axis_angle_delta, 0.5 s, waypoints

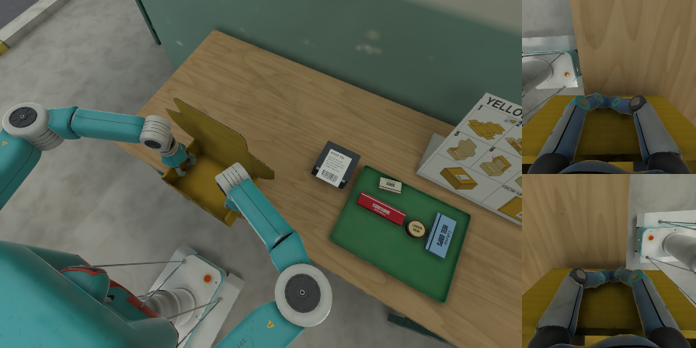R 483 -154 860, 0 0 -100, -66 75 0, 13, tips 0 -7 120, 7 0 121, 0 19 119, -19 0 119. L 503 99 860, 2 0 -100, 74 67 1, 12, tips 0 6 121, 7 0 121, 0 -19 119, -20 0 120. Base. Camera 337 -332 1632, 32 22 -92, 49 -87 -4

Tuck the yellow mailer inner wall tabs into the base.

right position: -1.9 3.5 8.6; rotation: 0.12 0.09 0.99 3.8; gripper: 0.0; thumb: 0.2 1.0 -0.7; index: -1.7 -0.5 -1.1; middle: 0.1 -0.8 -0.5; ring: 0.9 -0.1 -0.4
left position: -3.7 2.5 8.6; rotation: -0.22 0.03 0.98 3.2; gripper: 0.0; thumb: 0.2 -1.2 -0.8; index: -2.0 0.6 -1.4; middle: 0.1 1.0 -0.5; ring: 1.0 0.2 -0.5
base: 0.0 0.0 0.0
